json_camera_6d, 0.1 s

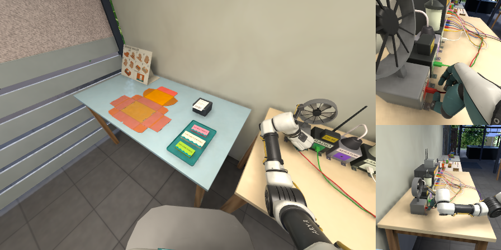R 564 87 652, 35 31 89, 74 49 -46, 8, tips 18 30 107, 18 64 108, 6 43 74, -10 41 67, -22 39 60. Base. Camera 582, -1 -68 -74
{"arm": {"position": [0.564, 0.087, 0.652], "rotation": [0.578, -0.814, 0.058, 0.739, 0.492, -0.460], "gripper": 0.008, "thumb": [0.018, 0.030, 0.107], "index": [0.018, 0.064, 0.108], "middle": [0.006, 0.043, 0.074], "ring": [-0.010, 0.041, 0.067], "little": [-0.022, 0.039, 0.060]}, "base": [0.000, 0.000, 0.000]}

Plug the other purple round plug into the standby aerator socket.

{"arm": {"position": [0.552, 0.086, 0.627], "rotation": [0.578, -0.814, 0.058, 0.739, 0.492, -0.460], "gripper": 0.008, "thumb": [0.018, 0.031, 0.107], "index": [0.018, 0.064, 0.107], "middle": [0.006, 0.043, 0.074], "ring": [-0.010, 0.041, 0.066], "little": [-0.021, 0.039, 0.060]}, "base": [0.000, 0.000, 0.001]}
